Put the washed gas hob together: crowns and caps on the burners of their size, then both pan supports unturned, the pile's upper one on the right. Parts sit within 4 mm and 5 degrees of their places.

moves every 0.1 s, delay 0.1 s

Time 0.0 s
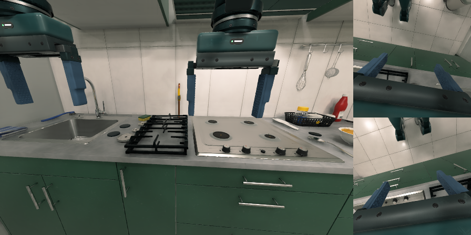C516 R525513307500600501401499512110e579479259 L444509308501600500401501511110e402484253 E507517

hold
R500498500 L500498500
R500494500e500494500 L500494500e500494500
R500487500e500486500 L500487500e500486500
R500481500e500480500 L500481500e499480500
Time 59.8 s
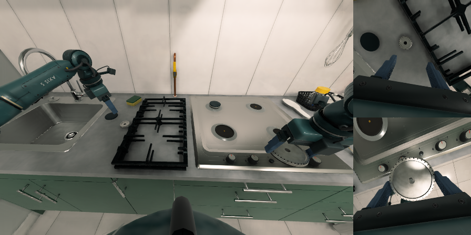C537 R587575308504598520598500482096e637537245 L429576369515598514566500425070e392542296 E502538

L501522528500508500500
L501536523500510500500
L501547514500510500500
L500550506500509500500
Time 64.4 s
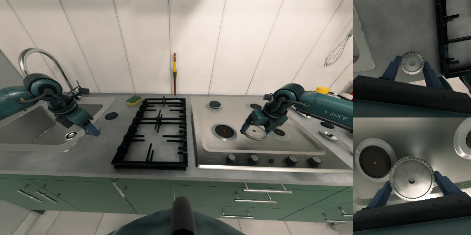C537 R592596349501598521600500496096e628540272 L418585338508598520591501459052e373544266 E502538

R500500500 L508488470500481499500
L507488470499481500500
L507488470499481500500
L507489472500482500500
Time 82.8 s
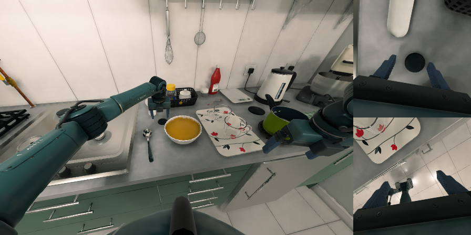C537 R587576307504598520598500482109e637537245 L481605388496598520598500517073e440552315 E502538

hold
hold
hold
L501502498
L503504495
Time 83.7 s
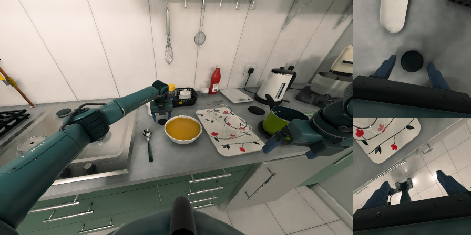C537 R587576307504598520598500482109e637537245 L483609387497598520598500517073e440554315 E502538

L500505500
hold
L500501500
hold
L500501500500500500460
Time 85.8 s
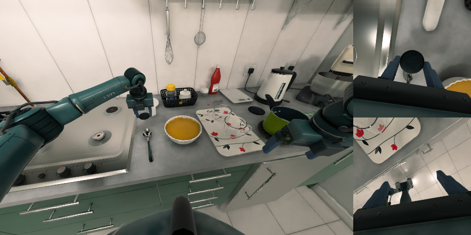C537 R587576307504598520598500482109e637537245 L460591372497598521599500517054e412549309 E502538

L450502470
L451505470
L454508472
L458509475
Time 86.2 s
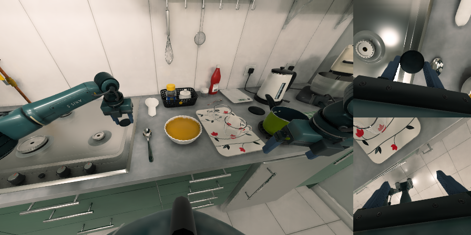C537 R587576307504598520598500482109e637537245 L439592360497598521599500517054e393550295 E502538

L470507482
L481504488
L492501495
hold
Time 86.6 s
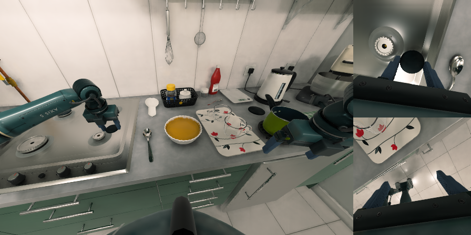C537 R587576307504598520598500482109e637537245 L428594353497598521599500517054e383550284 E502538

L500500500
hold
L499500500
L496502500
L490503500
L479506501
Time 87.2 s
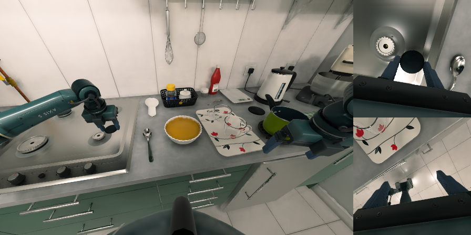C537 R587576307504598520598500482109e637537245 L427595353497598521599500517054e382550283 E502538

L470508501
L465510501
L465510501
L473510501
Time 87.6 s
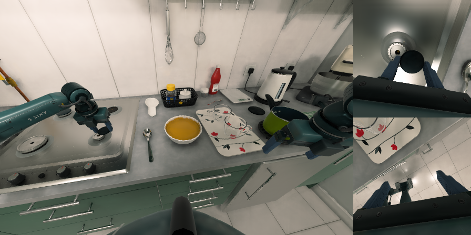C537 R587576307504598520598500482109e637537245 L416598354497598521599500517054e379550278 E502538

L484510500
L492511500
L496511500
L499511500
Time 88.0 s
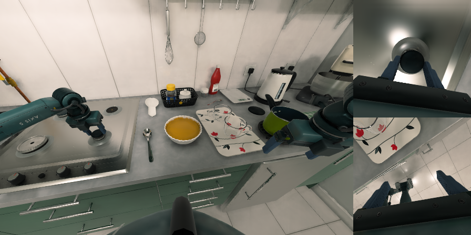C537 R587576307504598520598500482109e637537245 L408602354497598521599500517054e377550275 E502538

L500509500
L501505500
L500503500
hold
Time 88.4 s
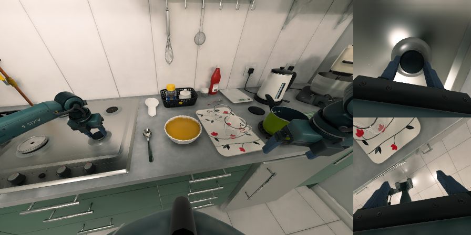C537 R587576307504598520598500482109e637537245 L408605354497598521598500517054e377551275 E502538

hold
L500503500499500500518
hold
hold
hold
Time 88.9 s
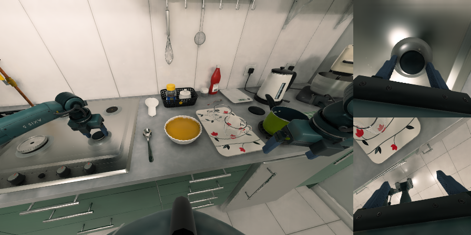C537 R587576307504598520598500482109e637537245 L408606354497598520598500517072e377551275 E502538

L501497500
L500492500
L501484499502500500518
L503476498504500501500
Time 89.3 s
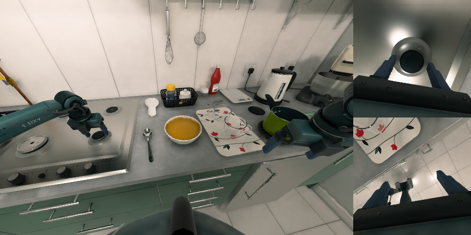C537 R587576307504598520598500482109e637537245 L408604354497598521599500517073e377551275 E502538

L505473497508501501500
L507475496513501502500
L509477494517501503500
L511478493518502503500
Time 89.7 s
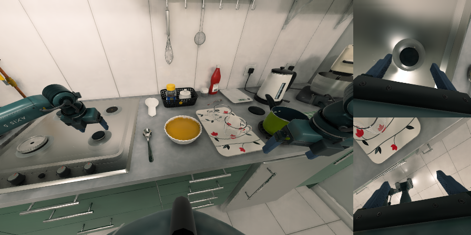C537 R587576307504598520598500482109e637537245 L410593352495594535599500516090e375548270 E502538

L511478493517502502500
L511478493517502502500
L511477493518502502500
L512477492518502503500
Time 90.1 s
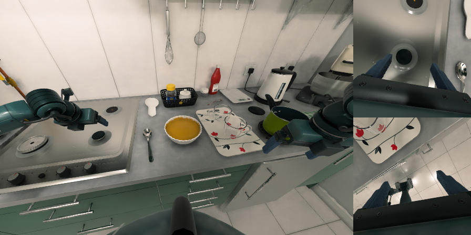C537 R587576307504598520598500482109e637537245 L415584349493581558599499513090e371545261 E502538

L511478493516502502500
L510480494515502502500
L508484495512501502500
L505490496508501501500
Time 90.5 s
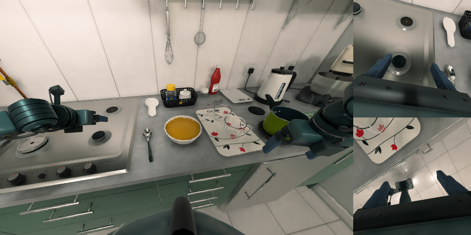C537 R587576307504598520598500482109e637537245 L419575346492566575599500511090e369543254 E502538

L503495498504501500500
L501498499
hold
hold
B500499500
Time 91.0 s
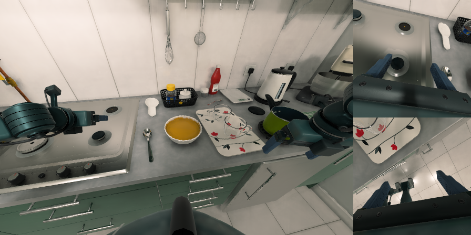C537 R587576307504598520598500482109e637537245 L420573345492562578600500510090e369542252 E502538

B500497501
B501493502
B501489504
B501485505
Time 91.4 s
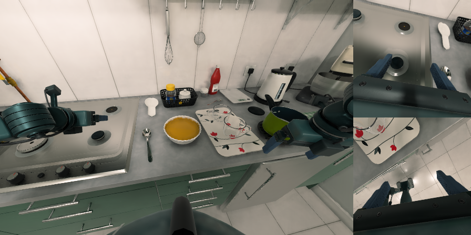C537 R587576307504598520598499482109e637537245 L420573345493562578600499510090e369542252 E502538

B501482506
B502479506
B503476507
B503473509
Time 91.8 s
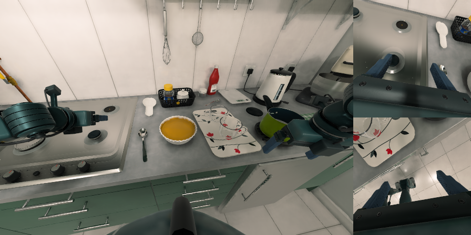C537 R587576307504598520598500482109e636537245 L420573345493562578600499510090e368542252 E502538

B503470510
L500500500 B502468510
B503465511
B503464512
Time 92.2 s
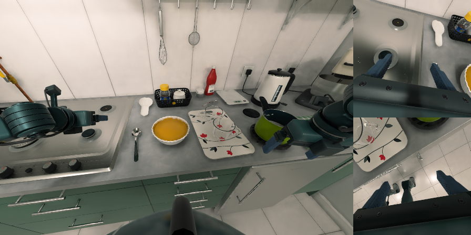C537 R587576307504598520598500482109e635537244 L420573345493562578600499510090e367542252 E502538

B504462512
B504462512
B504461513
B503460513
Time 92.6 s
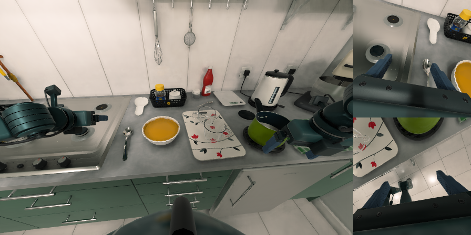C537 R587576307504598520598500482109e635537244 L420573345493562578600500510090e367542252 E502538

B503459513
B504459513
B504460513
B504462512
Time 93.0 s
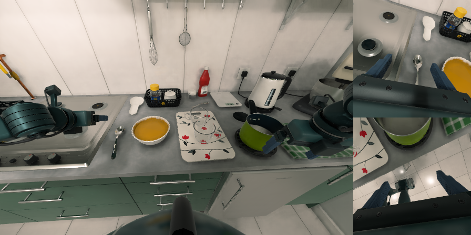C537 R587576307504598520598500482109e636537245 L420573345492562578600500510090e368542252 E502538

B503463512
B503465511
B503467510
B503469510
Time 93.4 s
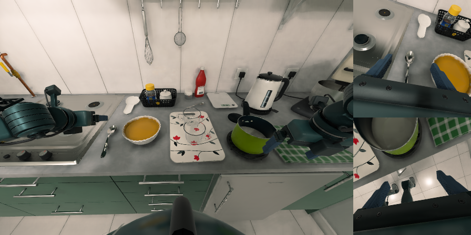C537 R587576307504598520598500482109e637537245 L420573345492562578600500510090e369542252 E502538

B503471510
B502474509
B502477507
B502480506
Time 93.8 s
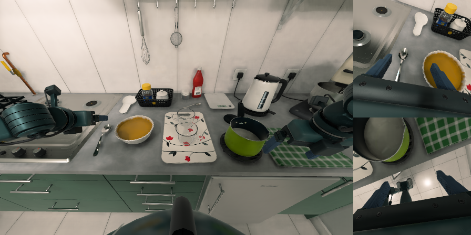C537 R587576307504598520598500482109e637537245 L420573345492562578600500510090e369542252 E502538

B502483505
B501487504
B501491503
B500495502
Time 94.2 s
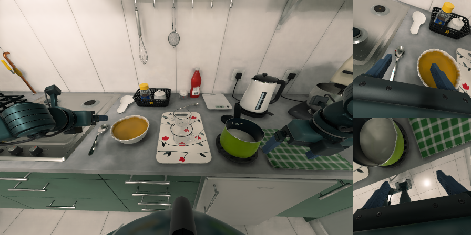C537 R587576307504598520598500482109e636537245 L420573345492562578600500510090e368542252 E502538

hold
hold
hold
hold
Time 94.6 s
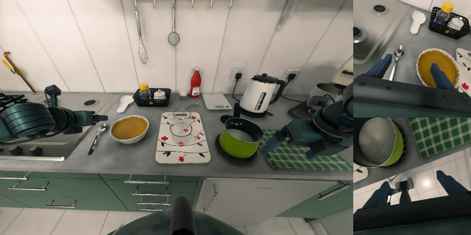C537 R587576307504598520598500482109e637537245 L420573345492562578600499510090e369542252 E502538

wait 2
B500499501
B499495502
B499491504
B499486506
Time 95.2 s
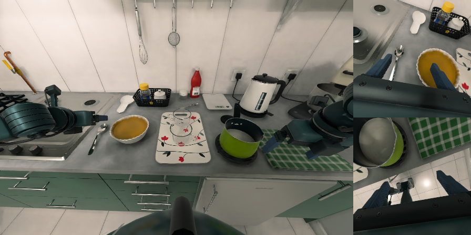C537 R587576307504598520598499482109e637537245 L420573345493562578600499510090e369542252 E502538

B498482508
B498477510
B497474511
B497471512
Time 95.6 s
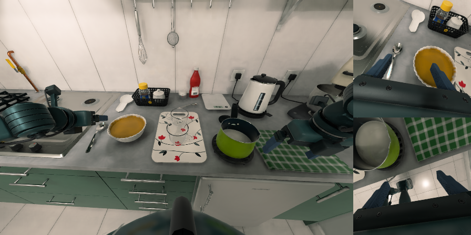C537 R587576307504598520598499482109e638537245 L420573345493562578600499510090e370542251 E502538

B497468514
B497466515
B497464516
B496462516
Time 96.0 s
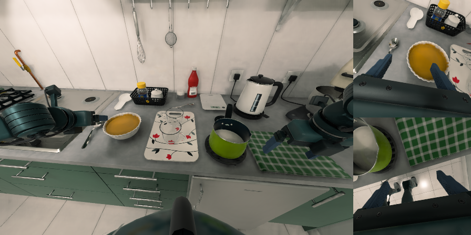C537 R587576307504598520598500482109e637537245 L420573345493562578600499510090e369542252 E502538

B496461517
B496461517
B497461517
B497461517
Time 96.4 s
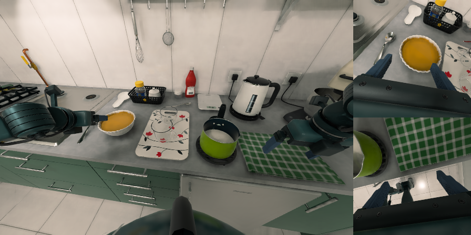C537 R587576307504598520598500482109e639537246 L420573345493562578600499510090e371542251 E502538

B496462517
B496464516
B497467514
B497470513
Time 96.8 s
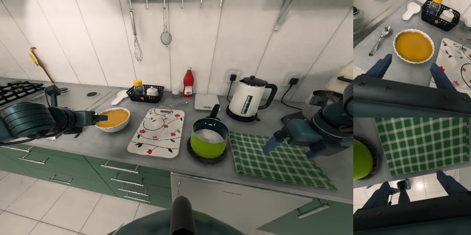C537 R587576307504598520598500482109e637537245 L420573345492562578600500510090e369542252 E502538

B497473512
B498475511
B498479509
B498483507
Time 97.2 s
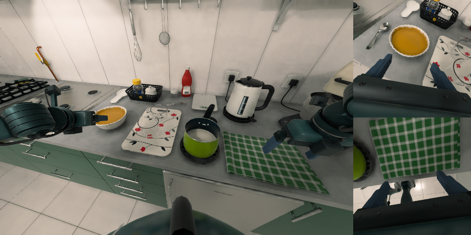C537 R587576307504598520598500482109e638537245 L420573345492562578600500510090e370542251 E502538

B499488506
B499492504
hold
hold
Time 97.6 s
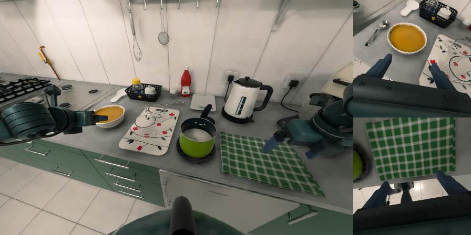C537 R587576307504598520598500482109e637537245 L420573345492562578600500510090e369542251 E502538

hold
hold
hold
hold
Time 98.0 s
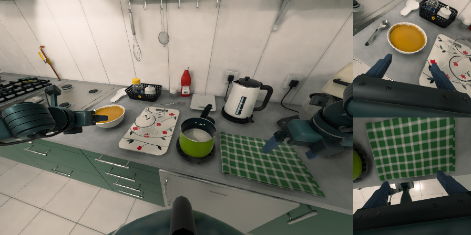C537 R587576307504598520598500482109e637537245 L420573345493562578600500510090e369542252 E502538

hold
E499500
E483500
E454500
E421500
E399500
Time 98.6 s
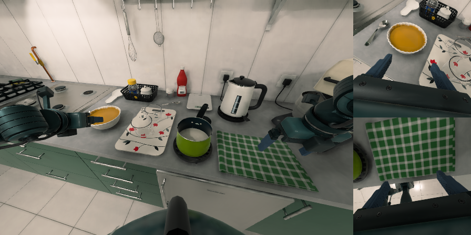C537 R582576312503598520599500488109e636537253 L414573340488562578599500516090e368542244 E499538

E396500
E414500
hold
hold
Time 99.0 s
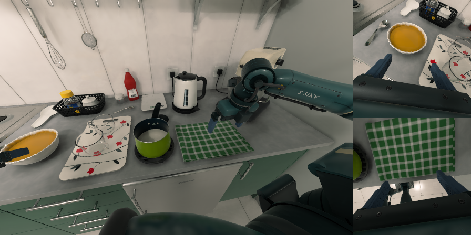C537 R543576337494598520596500529109e616537304 L378573296458562566584500554090e374542189 E475538

hold
hold
hold
hold
hold
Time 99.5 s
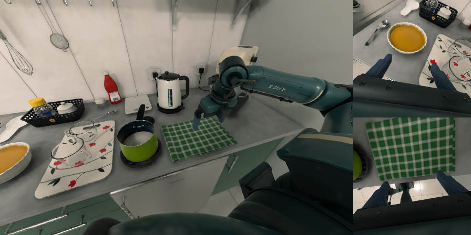C537 R534576341493598519593500537109e609537314 L373573284452562562579500561090e378542178 E470538

R496501503501498501500
R492502507502496502500
R484504513503493504500
R477506518504490505500
R471507522505486506500
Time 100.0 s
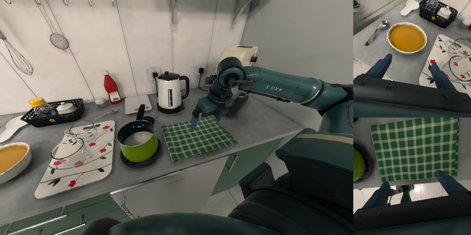C537 R530576343489597521591501542109e608537315 L373573284452562562579500561090e378542178 E470538

R468507525506485507500
R467507526507485508500
R467507525507485508500
R467507525507484509500
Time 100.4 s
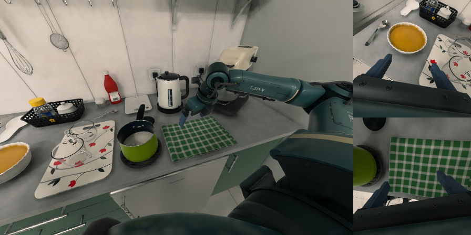C537 R516580355473593525578505562109e602539322 L373573284452562562579500561090e378542178 E470538

R467507526507484509500
R467507526507485508500
R467506525507485508500e483503513
R467506525507485508500e483504512
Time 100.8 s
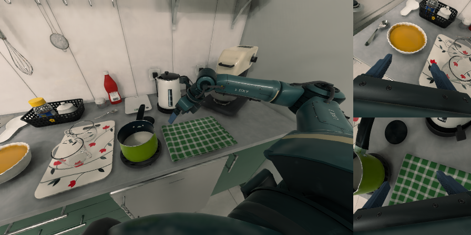C537 R504583364459588526563507577109e597541326 L373573284452562562579500561090e378542178 E470538

R468506524507485508500e482505512
R468508524507484509500
R468508524507484509500
R470511522507485508500
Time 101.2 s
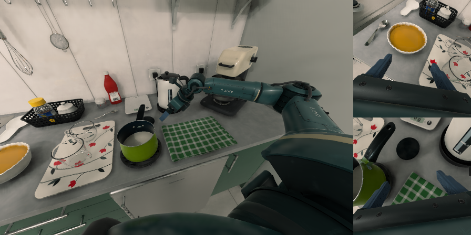C537 R489587376442579522541504591109e587544333 L373573284452562562579500561090e378542178 E470538

R472514520506485508500
R475518518505485509500
R478521515503485510500
R481523512502486509500
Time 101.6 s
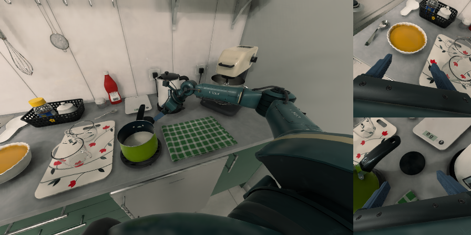C537 R479592383431571515522501598109e580550335 L373573284452562562579500561090e378542178 E470538

R485523510501488508500
R490517506501491506500
R494511503501494504500
R497505501
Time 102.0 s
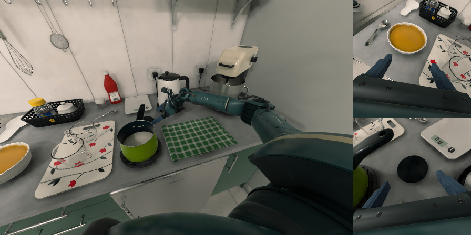C537 R472602387422563503504501600109e571559337 L373573284452562562579500561090e379542178 E470538

hold
hold
hold
R496502501
R490503501
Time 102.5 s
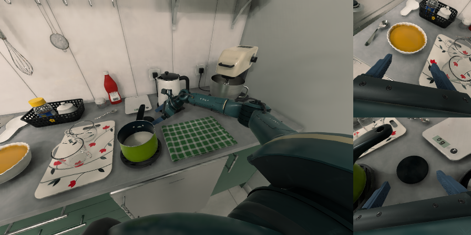C537 R471603387421562501502500600109e570561337 L373573284452562562579500561090e378542178 E470538

R483506500
R479507500
R478508500
R479508500
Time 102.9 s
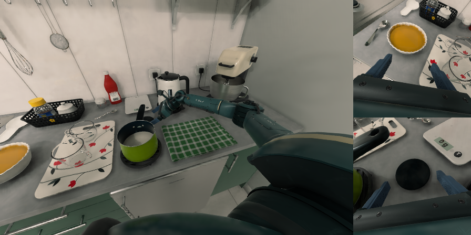C537 R464605388421562501502500600109e562562338 L373573284452562562579500561090e378542178 E470538

R483509500
R488509500
R492508500
R494507500
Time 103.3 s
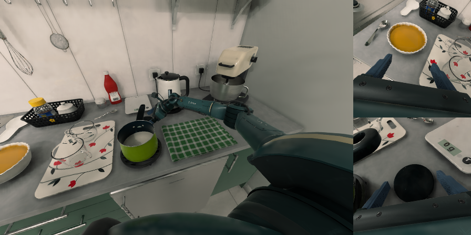C537 R457609388421562501502500600109e556564338 L373573284452562562579500561090e378542178 E470538

R497505500
hold
hold
R500502500500500500460
R500502500500500500460
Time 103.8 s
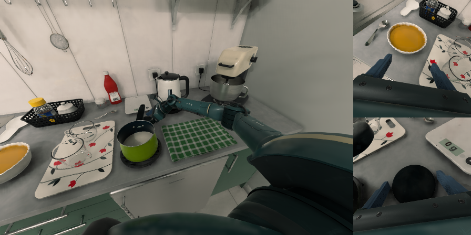C537 R456610388421561502502500600109e555565338 L373573284452562562579499561090e378542178 E470538

R500502500500500500460
R500502500500500500460
R500502500500500500490
R500502500500500499490
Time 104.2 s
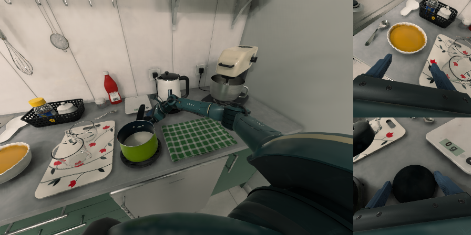C537 R456610388421561502502500600100e556565338 L373573284452562562579499561090e378542178 E470538

R501499500500500499490 L497499498500499500500
R503494500 L493498494500497500500
R509488500 L485495487500493500500
R517483500 L475492479500489500500
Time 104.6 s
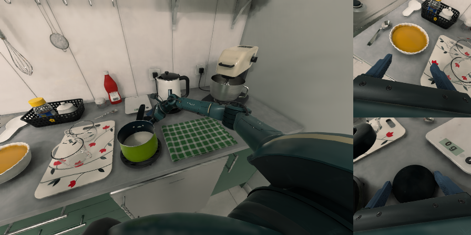C537 R458608387421562502502500600099e558563338 L370572282449562560576500565090e379541176 E470538

R526482500 L466490471500485501500
R532481500 L460489466500483501500
R534480497 L459488463500482500500
R532479493 L460488462500481500500
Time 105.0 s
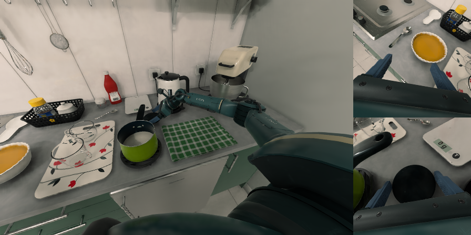C537 R469602387422562502502500600099e566561337 L356568271438562549562500579090e382538170 E470538

R530474486 L462488460500481501500
R528469479e536481490 L464488458500481501500
R526465473e537479487 L466488456500481500500
R524464469e536481484 L468488454501482500500
